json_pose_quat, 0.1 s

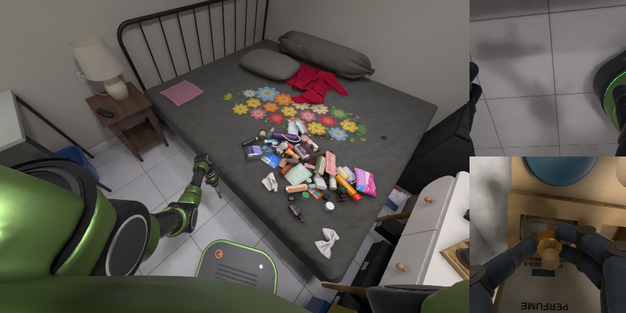R 228 -935 317, 11 -3 -99, 69 72 6, 18, tips 0 -19 145, 12 16 146, -12 17 147. L 483 246 -7, 5 0 -100, -69 -73 -3, 126, tips 0 75 145, 12 -74 147, -12 -74 147. Base. Camera 102 15 947, 55 14 -82, 25 -97 0
{"right": {"position": [0.228, -0.935, 0.317], "rotation": [0.059, 0.372, 0.927, 0.007], "gripper": 0.018, "thumb": [0.000, -0.019, 0.145], "index": [0.012, 0.016, 0.146], "middle": [-0.012, 0.017, 0.147]}, "left": {"position": [0.483, 0.246, -0.007], "rotation": [0.010, -0.929, 0.370, -0.022], "gripper": 0.126, "thumb": [0.000, 0.075, 0.145], "index": [0.012, -0.074, 0.147], "middle": [-0.012, -0.074, 0.147]}, "base": [0.000, 0.000, 0.000]}

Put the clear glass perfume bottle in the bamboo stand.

{"right": {"position": [0.227, -0.932, 0.352], "gripper": 0.030, "thumb": [0.000, -0.027, 0.145], "index": [0.012, 0.025, 0.146], "middle": [-0.012, 0.026, 0.147]}, "left": {"rotation": [0.010, -0.929, 0.370, -0.023]}}
